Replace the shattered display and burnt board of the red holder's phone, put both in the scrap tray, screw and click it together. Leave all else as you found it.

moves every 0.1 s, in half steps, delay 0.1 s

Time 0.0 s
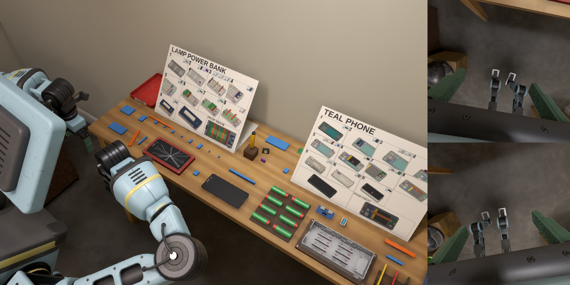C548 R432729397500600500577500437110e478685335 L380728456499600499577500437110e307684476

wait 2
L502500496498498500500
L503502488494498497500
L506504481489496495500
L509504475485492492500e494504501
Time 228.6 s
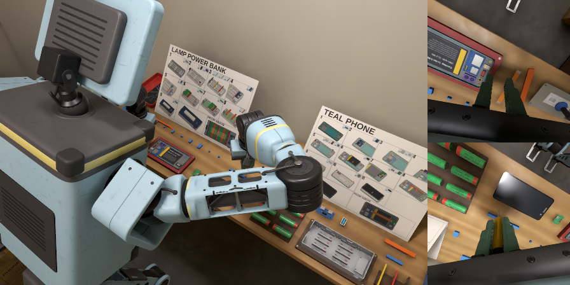C548 R523739434501600499400501491013e542659364 L431757484500600499403500525035e363709513

L583500446500430500500
L583502446500430500500e595520466
L583500446500430500500e595500470
L585500446500430498500e591496465
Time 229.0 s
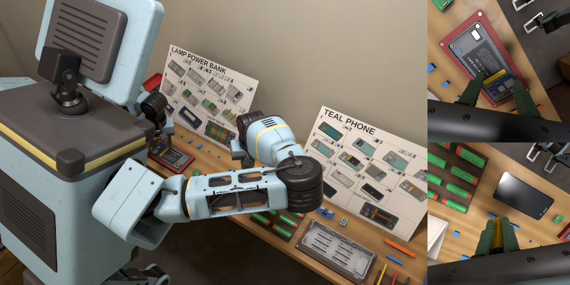C548 R523739434501600499400501491013e542659364 L449757472499600499404499473050e384713506

L583500448500430498500
L583500448500432500500e583500450
L579508450500442500500e578490453
L570518454500454498500e566494454
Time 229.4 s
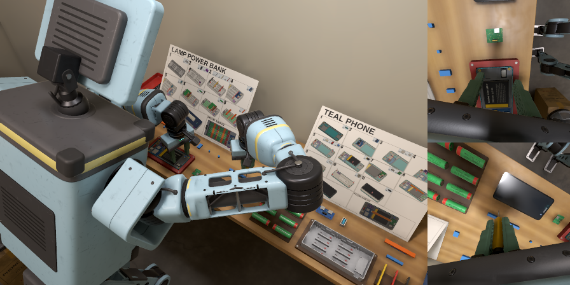C548 R523739434501600499400501491013e542659364 L465757463499600499425499433050e398713498

L553526464500472498500
L535526478
L517518490
hold
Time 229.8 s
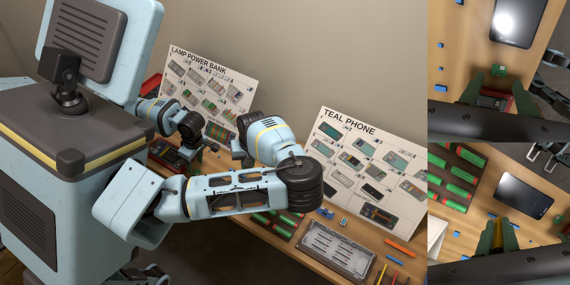C548 R523739434501600499400501491013e542659364 L477762455500600499442499418050e409713490

hold
hold
L498510498502500502466
L499520494503500504500
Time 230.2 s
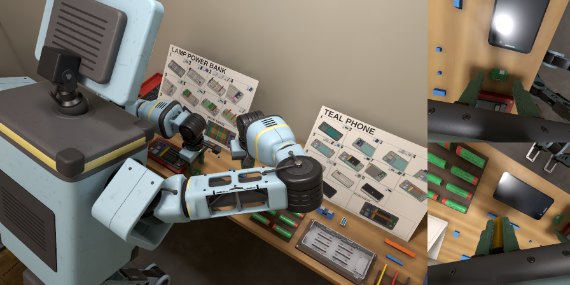C548 R523739434501600499400501491013e542659364 L478764454500600500442499419050e409713489

L499522494503500504500
L501516496
L500514498
L498512500500500502500
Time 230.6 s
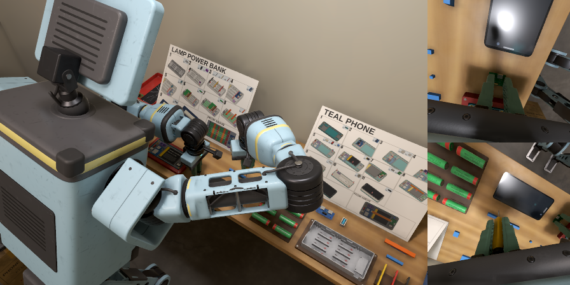C548 R523739434501600499400501491013e542659364 L478767453498600501442500419016e410715487

L498510500
L500508500
hold
hold
hold
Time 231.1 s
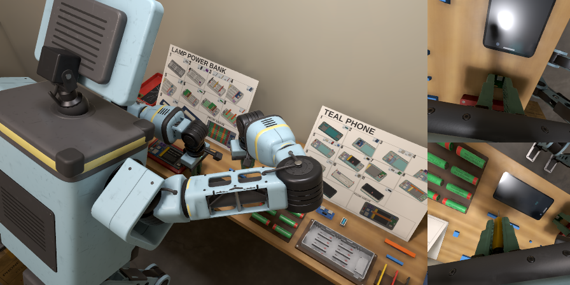C548 R523739434501600499400501491013e542659364 L478769453497600501442499419016e410715486

L500504500500500500497
hold
L500506500500500500497
hold
L500504500500500500497
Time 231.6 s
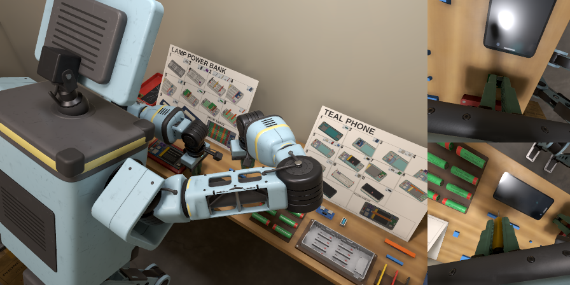C548 R523739434501600499400501491013e542659364 L478769453497600502442499419010e411715486

hold
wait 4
L500496500
L500488500
L500474500
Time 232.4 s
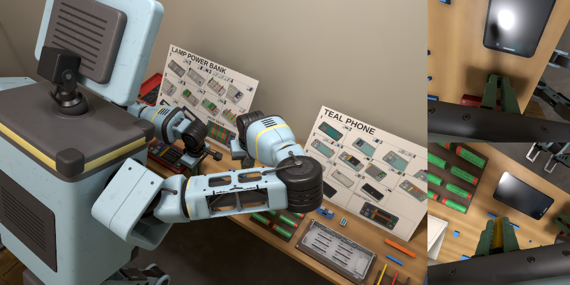C548 R523739434501600499400501491013e542659364 L478768453497600502442499419008e411715486

L500470500
L500480500
hold
hold
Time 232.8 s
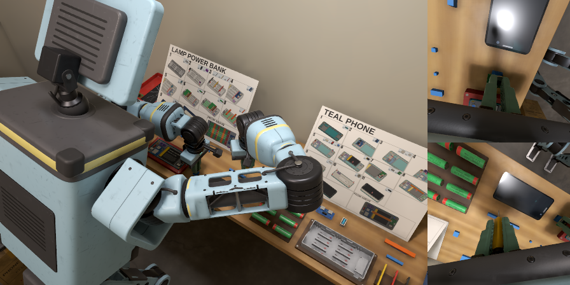C548 R523739434501600499400501491013e542659364 L478764453497600502442499419008e411713487

hold
L491498509
L479494520
L466492532
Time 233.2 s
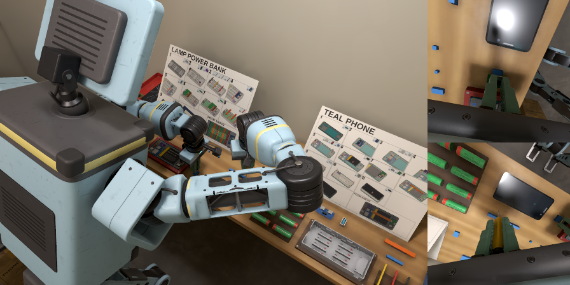C548 R523739434501600499400501491013e542659364 L476763455497600502442499419008e409713489

L457490541
L450494546
L452498544
L470510528
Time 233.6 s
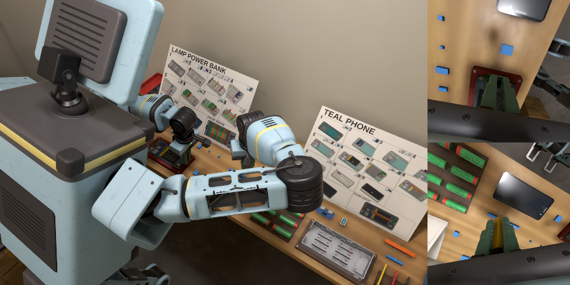C548 R523739434501600499400501491013e542659364 L466762464497600502442500419008e399714497

L489520511
L498518502
hold
hold
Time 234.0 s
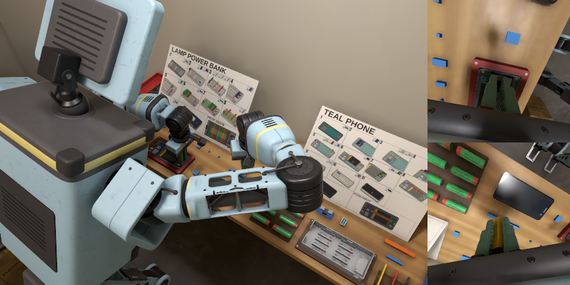C548 R523739434501600499400501491013e542659364 L464764466497600502442499419008e397715498

hold
L500504498
L500508500
hold
hold
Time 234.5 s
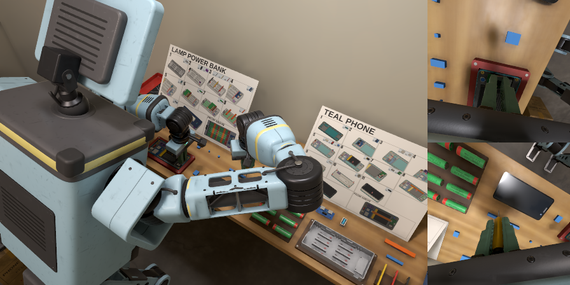C548 R523739434501600499400501491013e542659364 L464765466497600502442499419008e397715498

hold
L500502500
L500504498
L498506498
L500506500
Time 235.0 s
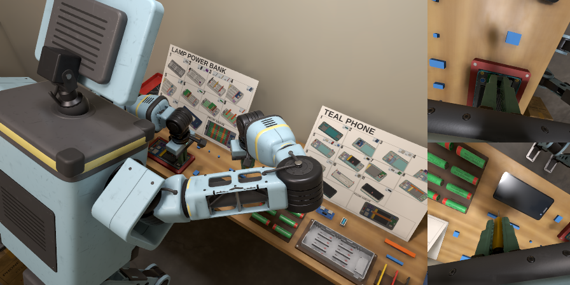C548 R523739434501600499400501491013e542659364 L464766466497600502442499419008e396716498

L500506500
L500504500
hold
hold
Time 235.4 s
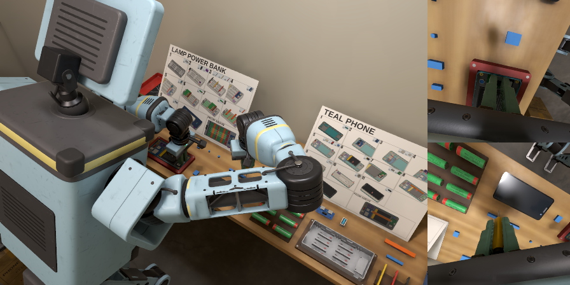C548 R523739434501600499400501491013e542659364 L464767466497600502442499419008e396716497

L500502500500500500504
hold
hold
hold
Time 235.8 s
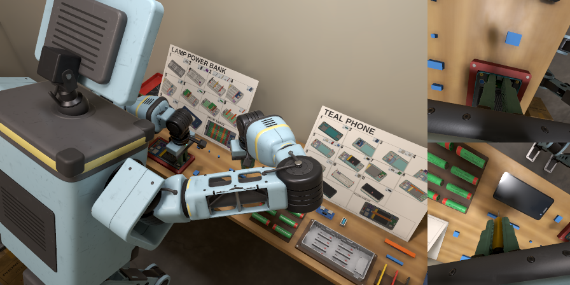C548 R523739434501600499400501491013e542659364 L464767466497600501442499419012e396716497

hold
hold
L499496504496502498500
L499492506495502493488
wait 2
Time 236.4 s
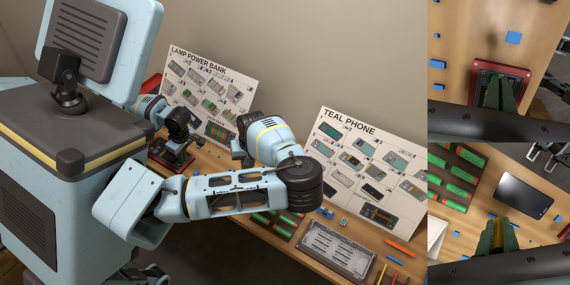C548 R523739434501600499400501491013e542659364 L464766467500600499441499419000e394716499

hold
hold
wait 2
L500506500
L500510500
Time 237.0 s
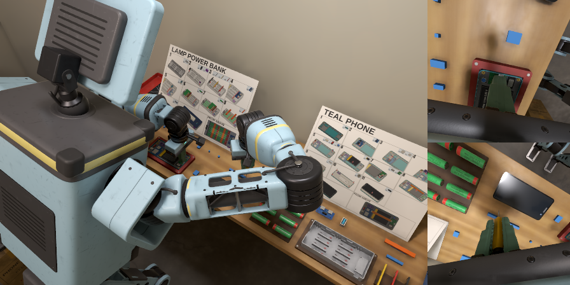C548 R523739434501600499400501491013e542659364 L464766466500600499441499419000e394716499

L500508502
L498504502
hold
L498502498
hold
L502502498
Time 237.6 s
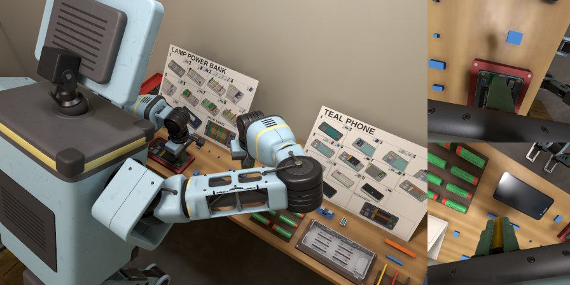C548 R523739434501600499400501491013e542659364 L464767466500600499441499419000e394716498

hold
L504504501
L502504502
L499504504
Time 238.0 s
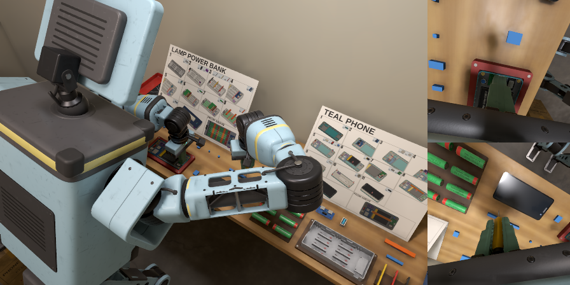C548 R523739434501600499400501491013e542659364 L464767466500600499441499419000e395716498

hold
L498502504
L498502502
L500504500
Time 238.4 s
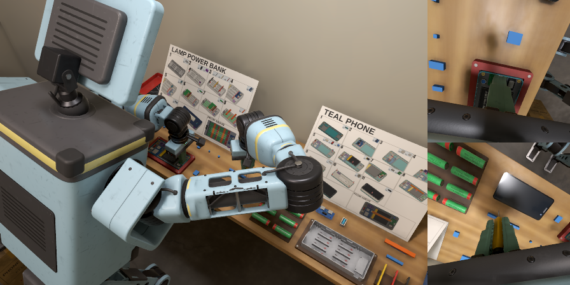C548 R523739434501600499400501491013e542659364 L464767467500600499441499419000e394716498

hold
hold
L500496500
L500488500500500500540
L500480500500498500540
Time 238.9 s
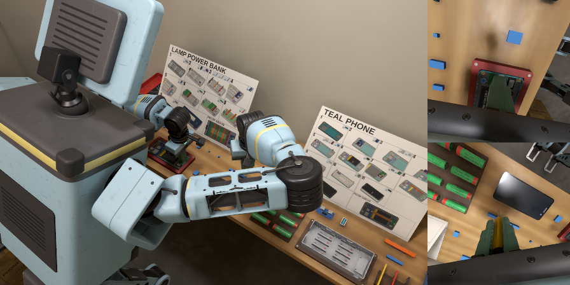C548 R523739434501600499400501491013e542659364 L464766467500600499441499419000e394716498

L500482500500498500540
L500488500500500500540
L500496498500502500535
hold
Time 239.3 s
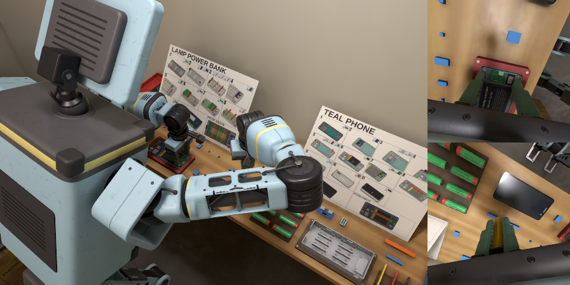C548 R523739434501600499400501491013e542659364 L464763467500600499441499419064e395715499

hold
hold
L498486502
L493474507500506500500e496482514
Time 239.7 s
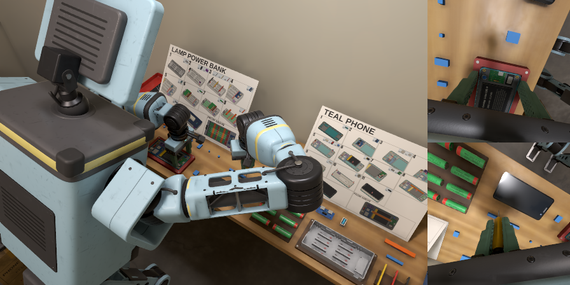C548 R523739434501600499400501491013e542659364 L464763466500600499441499419070e395715499

L480478518500524500500
L464492528500544500500
L453500536500556500500
L450502542500562500475
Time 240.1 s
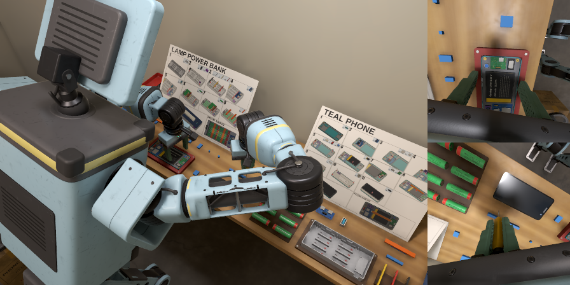C548 R523739434501600499400501491013e542659364 L457760472500600499421500439070e388711505

L448502542500564500500
L448502542500564500500
L448502542500564500500
L446500544500564500500
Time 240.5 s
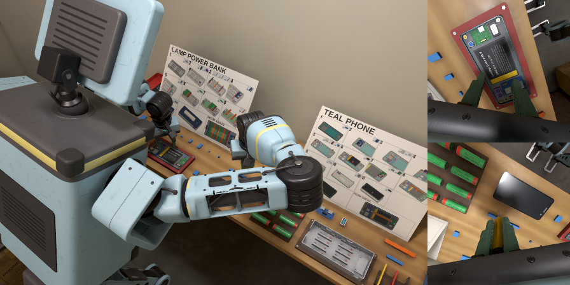C548 R523739434501600499400501491013e542659364 L446760481500600499402500483045e375706512

L448502542500564500500
L448502542500564502500
L448502542500564502500
L448502542500562500500
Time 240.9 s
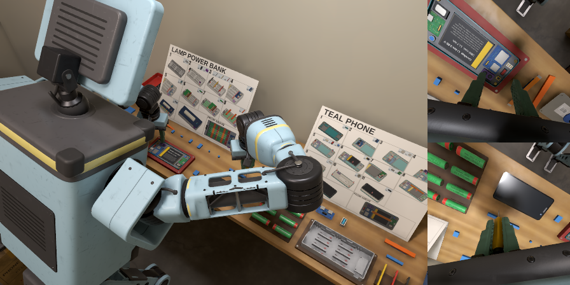C548 R523739434501600499400501491013e542659364 L436760489500600499403500524045e365703515

L449510540500554500500
L453516536500542500500
L462522527500524500500
L473524519
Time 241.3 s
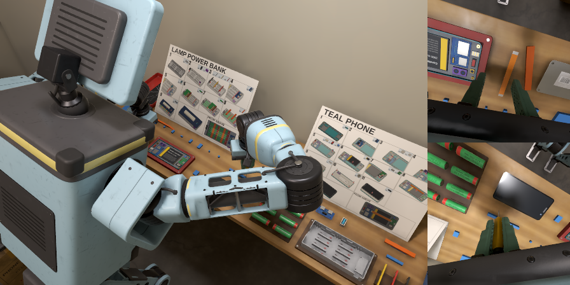C548 R523739434501600499400501491013e542659364 L425763498500600499418501558045e351699516

L487518510
hold
hold
hold
L500508500502500500473e502496502
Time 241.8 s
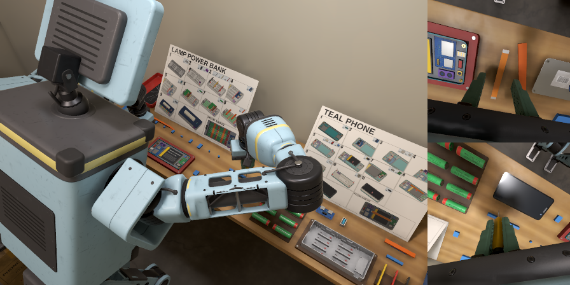C548 R523739434501600499400501491013e542659364 L423766499500600499418501558045e349699516

L498518500502502500500
L500518500
L500514500
L500508500
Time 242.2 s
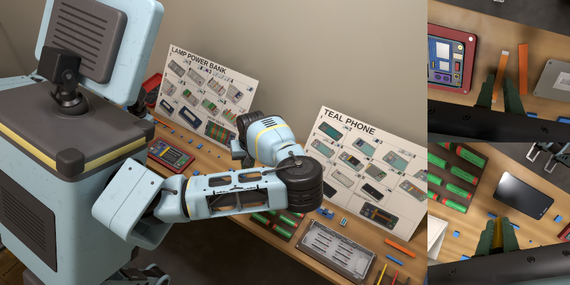C548 R523739434501600499400501491013e542659364 L423769499500600500419500559018e350700516

hold
hold
L500500500500500500497
hold
hold
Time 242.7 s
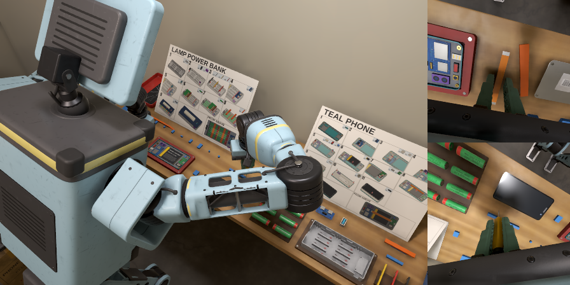C548 R523739434501600499400501491013e542659364 L423769499500600500419500559015e350700516

L500500500500500500497
hold
L500500500500500500497
hold
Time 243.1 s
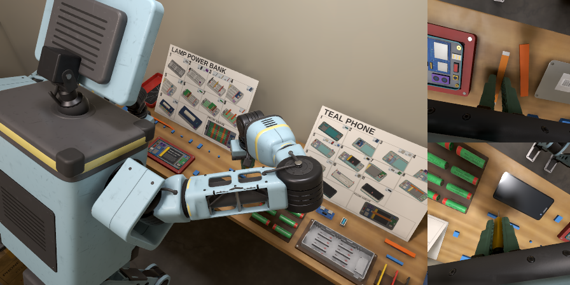C548 R523739434501600499400501491013e542659364 L423769499500600500419500559011e350700516

hold
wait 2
L500482500
L502466498500496500500
L511464491500482500500
